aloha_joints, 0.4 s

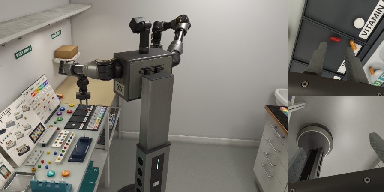R joints -34 136 29 103 -66 32 135, 484 -446 1287, 0 0 -100, 0 -100 0, 110. L joints 80 22 -111 79 -65 -4 -61, 552 212 950, -1 0 -100, -47 -88 0, 32. Torso joints 924. Base. Camera -1284 973 1932, 73 -55 -41, -58 -81 5
[1.405, 0.389, -1.937, 1.376, -1.127, -0.068, -1.056, 0.29, -0.602, 2.368, 0.505, 1.801, -1.153, 0.552, 2.357, 1.00, 0.924, 0.000, 0.000, 0.000]

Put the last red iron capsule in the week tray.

[1.407, 0.392, -1.942, 1.367, -1.122, -0.061, -1.085, 0.29, -0.602, 2.368, 0.505, 1.801, -1.153, 0.552, 2.358, 1.00, 0.924, 0.000, 0.000, 0.000]
